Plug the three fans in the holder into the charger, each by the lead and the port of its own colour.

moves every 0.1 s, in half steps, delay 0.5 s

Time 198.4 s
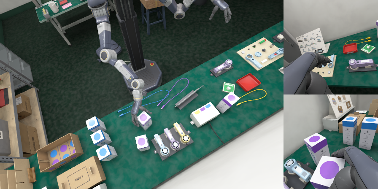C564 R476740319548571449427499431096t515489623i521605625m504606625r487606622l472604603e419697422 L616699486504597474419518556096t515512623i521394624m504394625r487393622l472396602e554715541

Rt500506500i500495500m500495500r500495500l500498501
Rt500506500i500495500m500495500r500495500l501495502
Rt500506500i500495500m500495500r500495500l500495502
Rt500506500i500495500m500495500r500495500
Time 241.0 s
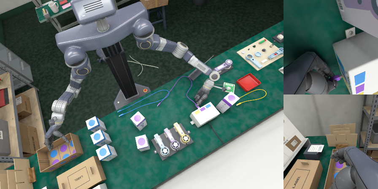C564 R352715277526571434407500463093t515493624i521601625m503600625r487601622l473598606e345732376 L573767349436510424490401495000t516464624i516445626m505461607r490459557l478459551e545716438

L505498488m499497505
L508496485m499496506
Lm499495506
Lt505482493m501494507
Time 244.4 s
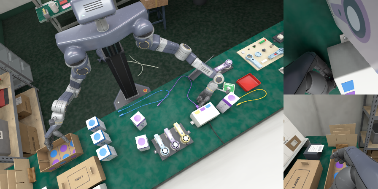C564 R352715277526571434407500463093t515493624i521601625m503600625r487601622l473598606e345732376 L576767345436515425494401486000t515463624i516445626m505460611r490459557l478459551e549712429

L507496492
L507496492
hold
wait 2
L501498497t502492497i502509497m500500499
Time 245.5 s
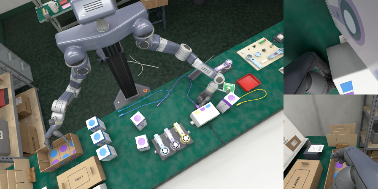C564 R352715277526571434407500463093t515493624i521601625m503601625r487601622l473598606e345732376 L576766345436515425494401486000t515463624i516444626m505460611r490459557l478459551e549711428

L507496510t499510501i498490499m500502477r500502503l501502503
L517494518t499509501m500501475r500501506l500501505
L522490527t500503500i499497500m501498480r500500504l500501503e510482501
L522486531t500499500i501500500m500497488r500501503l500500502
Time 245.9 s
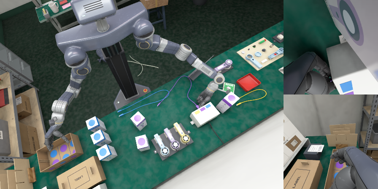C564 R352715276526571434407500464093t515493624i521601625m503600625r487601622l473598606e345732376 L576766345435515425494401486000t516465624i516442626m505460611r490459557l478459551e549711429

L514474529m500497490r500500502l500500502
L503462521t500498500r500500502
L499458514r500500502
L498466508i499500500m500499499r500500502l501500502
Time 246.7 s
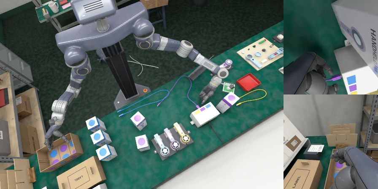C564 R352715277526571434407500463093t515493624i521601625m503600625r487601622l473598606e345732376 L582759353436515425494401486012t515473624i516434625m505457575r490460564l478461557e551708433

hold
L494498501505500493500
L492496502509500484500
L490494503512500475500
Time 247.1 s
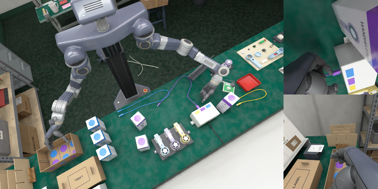C564 R352715276526571434407500463093t515493624i521601625m503600625r487601622l473598606e345732376 L582756353436515425494401485012t515472624i515434625m506457574r490460566l479461559e551707435

L488494502513498470500e499488539
L485494501514498467500
L485494501513500466500
L487496500513500466500
L487496500513498466500
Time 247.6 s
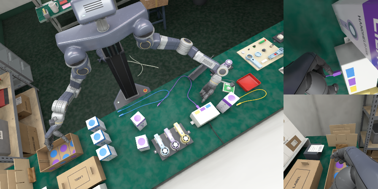C564 R352715276526571434407500463093t515493624i521601625m503600625r487601622l473598606e345732376 L581756354437521426488402482012t515472624i515434625m507456574r490460566l479461560e551707438

L487496500513498466500
L487496500511500466500
L485498501511500466500e506478511
L485498501511498466500
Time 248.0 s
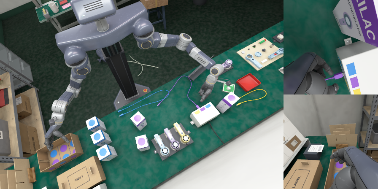C564 R352715277526571434407500464093t515493624i521601625m503600625r487601622l473598606e345732376 L578756354445544429465411472012t515472624i515434625m507456574r490460566l479461560e550704447

L488496502510498465500
L486498503513498466500
L486498503513498466500
L485498501513500466500e512488480
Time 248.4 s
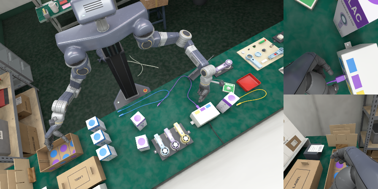C564 R352715277526571434407500464093t515493624i521601625m503600625r487601622l473598606e345732376 L576756354460563433443426464012t515472624i515434625m507456574r490460566l479461560e550701451

L485500501511500466500e512490475
L484500500510498465500
L482500501510498465500
L482500501510500467500
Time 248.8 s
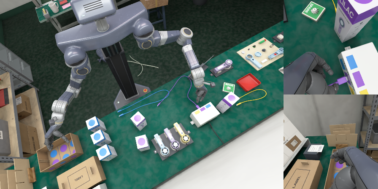C564 R352715277526571434407500464093t515493624i521601625m503600625r487601622l473598606e345732376 L574756354480577439427447457012t515472624i515434625m507456574r490460566l479461560e552697451

L484500500509500470500
L485500501506500474500
L488502502503500480500e492524486
L489502501500502488500e488528495
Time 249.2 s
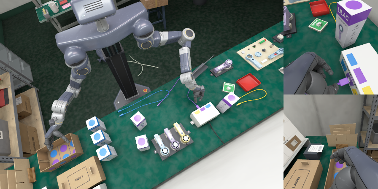C564 R352715276526571434407500463093t515493624i521601625m503600625r487601622l473598606e345732376 L572757355502584446416472453012t515472624i515434625m507456574r490460566l479461560e554696446

hold
L499498503501500497500
hold
hold
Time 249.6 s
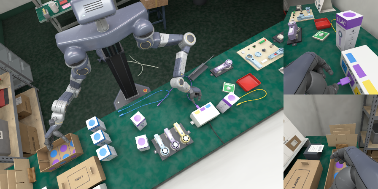C564 R352715276526571434407500464093t515493624i521601625m503600625r487601622l473598606e345732376 L569757355521585452412495452012t515472624i515434625m507456574r490460566l479461560e554698439

L501506497e495512498
L502514495e490524499
L504522491499500503500e485532497
L506526490
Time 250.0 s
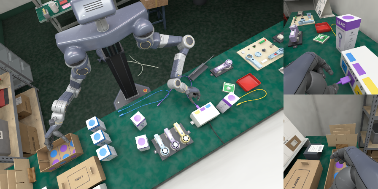C564 R352715277526571434407500464093t515493624i521601625m503600625r487601622l473598606e345732376 L568757355526584452412500453012t515472624i515434625m507456574r490460566l479461560e553701439

L505524493
L502518495
L501514497
L501510497
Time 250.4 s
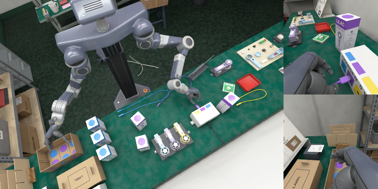C564 R352715277526571434407500464093t515493624i521601625m503600625r487601622l473598606e345732376 L568759354526584452412500453012t515472624i515434625m507456574r490460566l479461560e552704439

hold
hold
hold
Lt500492500i500507500
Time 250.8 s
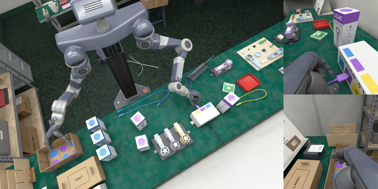C564 R352715276526571434407500463093t515493624i521601625m503600625r487601622l473598606e345732376 L569764352525584452412499453012t515472624i515434625m507456574r490460566l479461560e550708437

Lt500496499i500503499
Lt501485496i502514496m500500498r500500498l500500498
Lt500497500i500504500m499500500r500500501l501500500
Lt500500501i500500501r500500501
Lt500505502i499495502m500500501l500500501
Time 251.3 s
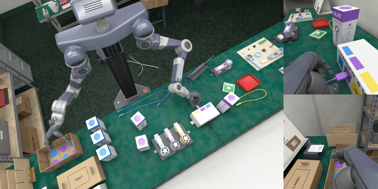C564 R352715276526571434407500463093t515493624i521601625m503600625r487601622l473598606e345732376 L570765351525584452412499453012t515472624i515434625m507456574r490460566l479461560e550709437

Lt501487495i502513495m500500498r500500498l500500499
Lt503472487i505527487m500500497r500500497l500500497
Lt500500501i500500501m500500501r499500500l500501500
L499500503t500501501i499498501m500500501r499500500l500500501
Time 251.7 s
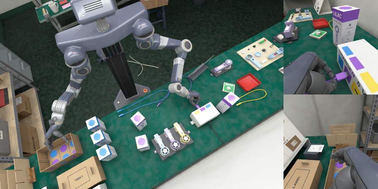C564 R352715276526571434407500463093t515493624i521601625m503600625r487601622l473598606e345732376 L570765351525584452412499453000t515462623i516443624m506457573r490460565l479461559e550709437

Lt501499500i499500500m500500499r500500499l500499500
Lt501499500i500501500m500500501r500500501l500500501
Lt502487495i502512495m500500499r500500499l500500499
Lt500501501i500498501m500500502r500500502l500501501
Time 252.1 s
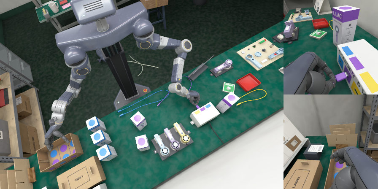C564 R352715276526571434407500463093t515493624i521601625m503600625r487601622l473598606e345732376 L570765351525584452412499453000t515457621i517449622m506456572r490460564l479461558e550709437

Lt501489496i502509496m500500498r500499499l501500499
Lt500501500i500499500m500500501r500500501l501500501
L500498500t501490496i501510496m500500498r500500498l501499499
L503498496t502482492i503518492m500500497r500500497l500500497
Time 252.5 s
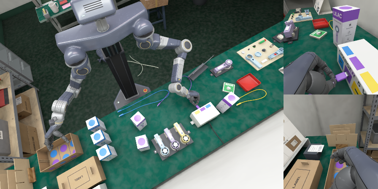C564 R352715276526571434407500463093t515493624i521601625m503600625r487601622l473598606e345732376 L570765351525584452412499453000t516459623i517447624m506457573r490460565l478461559e550709437

L504498495l501500497
L503498494m500500497r500500497l501500498
L504498491t500505502i499495502m500500504r500500504l500500503
L507498487t501498499i500502499m500500503r500500503l500500503
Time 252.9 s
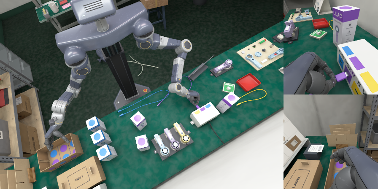C564 R352715276526571434407500463093t515493624i521601625m503600625r487601622l473598606e345732376 L570765351525584452412499453000t515458623i517447624m506456573r490460565l479461559e550709437

L508498486t500505502i499496502r500500502l500500502
L509498484i499496501m500500502r500500501l500500501
L510498481i499496502r500500501l500500501
L510498481i500498501
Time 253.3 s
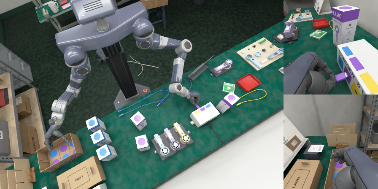C564 R352715277526571434407500463093t515493624i521601625m503600625r487601622l473598606e345732376 L570765351525584452412499452000t515457622i517448624m506456570r490460562l479461556e550709436

L507498483i500502500
L503500496i500502499
hold
Li500501499
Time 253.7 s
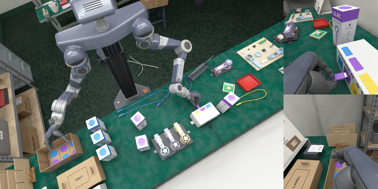C564 R352715277526571434407500463093t515493624i521601625m503600625r487601622l473598606e345732376 L571765351525585453412499452000t515462624i516442626m506456574r490460565l479461559e550709435

hold
hold
L498494505503494505500t500505500i499496500
L497488511507488510500t500510500i499491500
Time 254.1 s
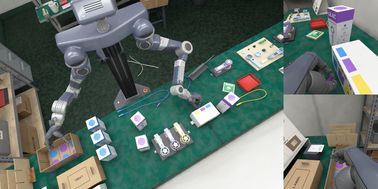C564 R352715276526571434407500464093t515493624i521601625m503600625r487601622l473598606e345732376 L572765347525584452412499453000t515463624i516443626m506457574r490460566l479461560e550709433

L493486513509482513500e505494479
L491488512509478516500e503496471
L488488511510474510500e499504464
L483490511510470501500e497508456
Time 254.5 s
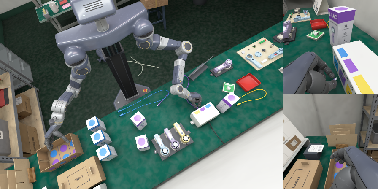C564 R352715277526571434407500464093t515493624i521601625m503600625r487601622l473598606e345732376 L572765348525584452412499452000t515463624i516443625m506456575r490460566l479461560e550709434

L481492511507472496500
L482492512506478494500
L483494514505484497500
L484494513503490501500
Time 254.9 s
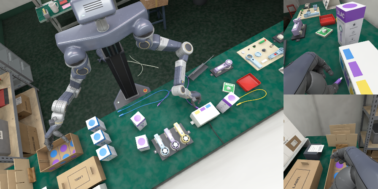C564 R352715277526571434407500464093t515493624i521601625m503600625r487601622l473598606e345732376 L570762351523589461421494440011t514472624i515435625m506456575r490460566l479461560e550708430

L490496507501494502500
L496500502500498500500
hold
hold
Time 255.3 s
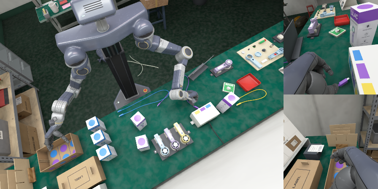C564 R352715276526571434407500463093t515493624i521601625m503600625r487601622l473598606e345732376 L567761353531591472433500425012t515472624i515435625m506456575r490460566l479461560e549710422

L504506498500496500500
L508514493500494500500
L511522487500490500500
L514528483500488500500
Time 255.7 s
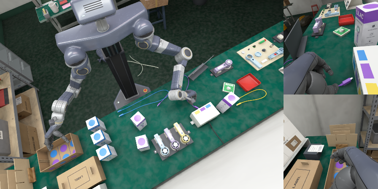C564 R352715277526571434407500463093t515493624i521601625m503600625r487601622l473598606e345732376 L565761354532591474436500423012t515472624i515435625m506456575r490460566l479461560e548711421

L515532485500490500500
L514532488499494498500e493502479
L511528492
L510522497
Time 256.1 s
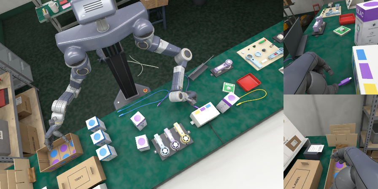C564 R352715277526571434407500463093t515493624i521601625m503600625r487601622l473598606e345732376 L566763353532591475439500421012t515472624i515435625m506456575r490460566l479461560e548712419

L506516499
L504510498
L502504499
hold
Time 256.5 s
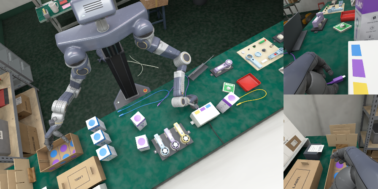C564 R352715276526571434407500464093t515493624i521601625m503600625r487601622l473598606e345732376 L569770350534591477444501417012t515472624i515435625m506456575r490460566l479461560e546713414

hold
Lt500496500i500503500
L501500502501498502500t500495500i500504500
Li500504500
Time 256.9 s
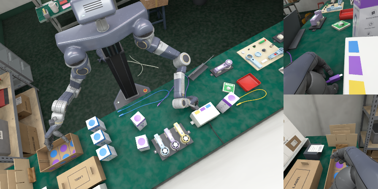C564 R352715277526571434407500463093t515493624i521601625m503600625r487601622l473598606e345732376 L571773349535591477444500417011t514472624i515435625m506456575r490460566l479461560e545714413

Lt500495500i500505500
Lt500495500i500505500
Lt500495500i501505500
Lt500495500i501505500
Lt500494500i501505500
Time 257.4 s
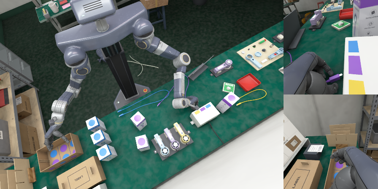C564 R352715276526571434407500464093t515493624i521601625m503600625r487601622l473598606e345732376 L571773349534591477444500417008t515470624i515437625m506456575r490460566l479461560e545714413

Lt500494498i501505498m500500499
Lt501487495i502512495m500500497r500500498l500500498
L501500502t502479491i504519491r500500497
L501488502t502475489i504523489m500500497l501500497
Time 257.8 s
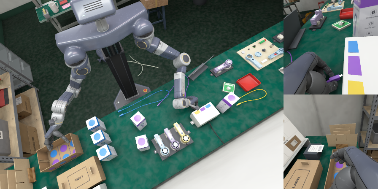C564 R352715276526571434407500463093t515493624i521601625m503600625r487601622l473598606e345732376 L571773349534591477445500417001t515465625i516442626m506456575r490460566l479461560e545714412

L499476503t501484494i499516493m500500497r500500497
L499470503t507487495i493514493m500500497r500500497l501499497
L499472503t514489496m500500497
L501482502t515486495i501514494m500500497r500500497l500500498
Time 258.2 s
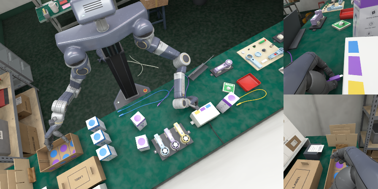C564 R352715276526571434407500463093t515493624i521601625m503600625r487601622l473598606e345732376 L571773349534591478445500417000t516464625i517444625m506456574r490460565l479461559e545714412

Lt513483494i502513495m500500497l500500498
Lm500500497r500499497l500500498
hold
Lt504482494m500500497l500499498
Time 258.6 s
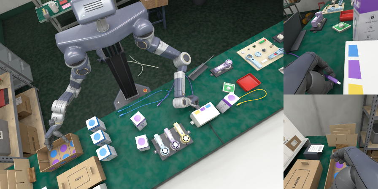C564 R352715276526571434407500463093t515493624i521601625m503600625r487601622l473598606e345732376 L571769349534591478445500417000t507460623i518446625m506456570r490460562l479461556e546713413

Li503515494m500499498r499499499
Lt502483494m499503501
Lm499500507
Lm500500508r500499499
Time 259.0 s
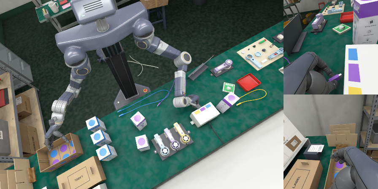C564 R352715276526571434407500463093t515493624i521601625m503600625r487601622l473598606e345732376 L571767349534591478445500417000t517464624i516445625m506456566r490460559l479460553e546712413

Lm500499508
Lm500500506
Lm500501505
Lm500501505
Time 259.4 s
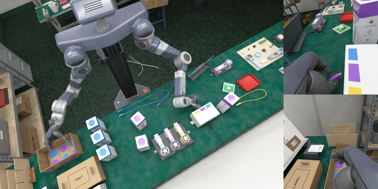C564 R352715276526571434407500463093t515493624i521601625m503600625r487601622l473598606e345732376 L571767349534591478445500417000t518463624i517444625m506456564r490458557l478459551e546712413

Lt504483493m500502504
hold
hold
Lm500503503
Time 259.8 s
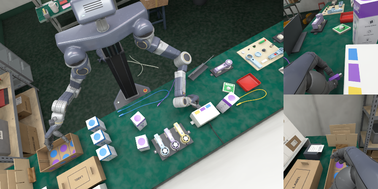C564 R352715276526571434407500463093t515493624i521601625m503600625r487601622l473598606e345732376 L571767349534591478445500417000t517463624i517444626m506457574r490458556l478459551e546712413

Lm500502504
Lm500501505
Lm500500505
Lm500501505
